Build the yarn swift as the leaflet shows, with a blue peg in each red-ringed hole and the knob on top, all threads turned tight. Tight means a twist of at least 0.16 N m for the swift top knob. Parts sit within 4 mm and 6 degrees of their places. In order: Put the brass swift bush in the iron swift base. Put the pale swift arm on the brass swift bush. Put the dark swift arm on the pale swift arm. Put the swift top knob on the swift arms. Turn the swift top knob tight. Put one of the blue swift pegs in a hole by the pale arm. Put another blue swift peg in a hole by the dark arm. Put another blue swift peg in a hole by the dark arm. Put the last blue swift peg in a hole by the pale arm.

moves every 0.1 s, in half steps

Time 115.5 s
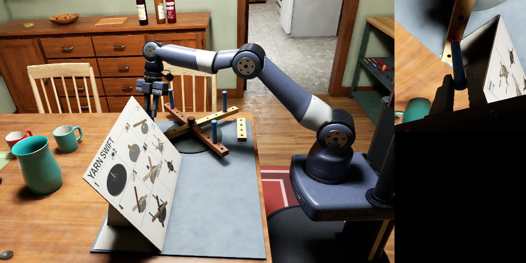C532 R447638494484593465592500460020e532589488

R493510504
R493510504
R495510503
hold
hold
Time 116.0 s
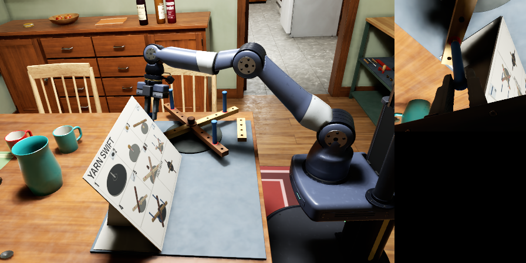C532 R447640493484593466592501460020e532588487

R493502504
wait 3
R493508504
R493514504
R495516503
R495514503
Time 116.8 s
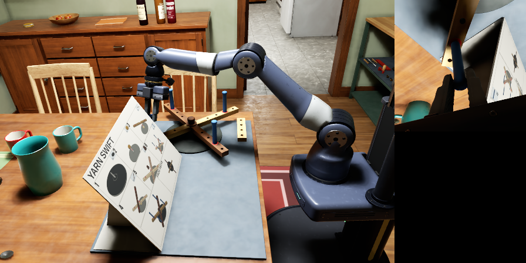C532 R447642494484593466592501460020e532588487

R495510503
hold
R493504504
hold
hold
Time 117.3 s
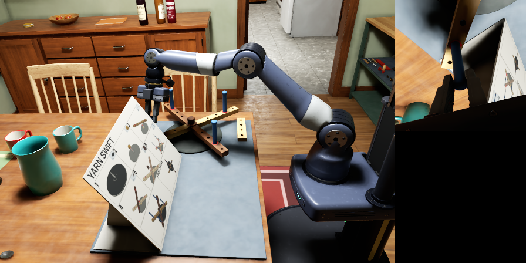C532 R447643494484593466592501460020e532589487

hold
R495502503498500501515
hold
hold
hold
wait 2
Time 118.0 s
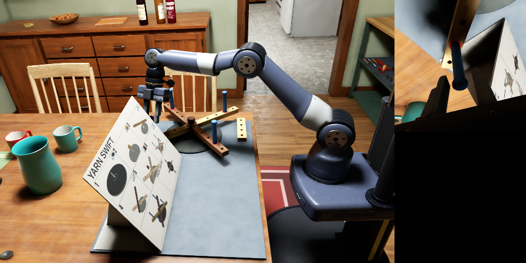C532 R447643494484592465592501460035e532588488

R497482511
R503460517499500498525
R513440515
R527432508
R538430499
